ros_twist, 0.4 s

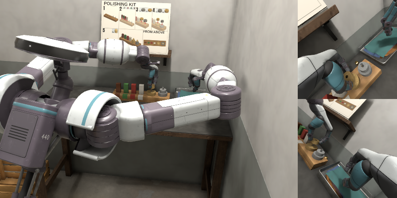R 972 -331 923, 32 20 -92, 72 58 38, 25, tips 21 35 153, 30 80 155, 5 81 154. L 931 -74 910, 0 0 -100, -100 -1 0, 33, tips 21 -29 153, 30 -83 154, 5 -82 155. Base. Camera -619 -655 1582, 84 33 -43, 37 -93 3

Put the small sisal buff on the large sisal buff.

right_twist: {linear: {x: 0.000, y: 0.000, z: 0.000}, angular: {x: 0.00, y: 0.00, z: 0.00}}
right_gripper: {position: 0.025}
right_thumb: {thumb_x: 0.000, thumb_y: 0.000, thumb_z: 0.000}
right_index: {index_x: 0.000, index_y: 0.000, index_z: 0.000}
right_middle: {middle_x: 0.000, middle_y: 0.000, middle_z: 0.000}
left_twist: {linear: {x: 0.000, y: -0.001, z: -0.025}, angular: {x: 0.00, y: 0.00, z: 0.00}}
left_gripper: {position: 0.017}
left_thumb: {thumb_x: 0.000, thumb_y: 0.000, thumb_z: 0.000}
left_index: {index_x: 0.000, index_y: 0.000, index_z: 0.000}
left_middle: {middle_x: 0.000, middle_y: 0.000, middle_z: 0.000}
cmd_vel: {linear: {x: 0.000, y: 0.000}, angular: {z: 0.000}}
